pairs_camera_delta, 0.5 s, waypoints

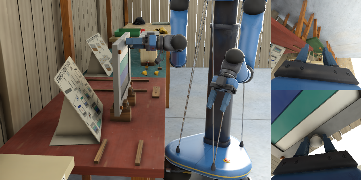R -27 -213 1411, -99 -1 11, -10 -15 -98, 47. L 320 66 1229, -39 90 -20, 74 17 -65, 48. Base. Camera 555, -1 -95 -30

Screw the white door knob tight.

R: position x=+0 y=+0 z=+0 rotation rx=+60.1 ry=+0.9 rz=-5.7 | L: position x=+0 y=+0 z=+0 | base forward=+0 left=+0 turn_left=+0.0
